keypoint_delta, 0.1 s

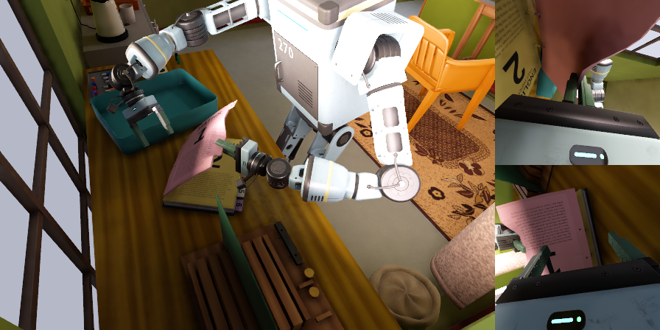R -278 660 737, 47 74 -48, -79 59 14, 110. L -69 641 686, -83 -1 55, 0 -100 -1, 5. Base. Camera 813, 2 73 68, 100 -2 0

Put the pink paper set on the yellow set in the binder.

R500501500 L511512498499505501499495501
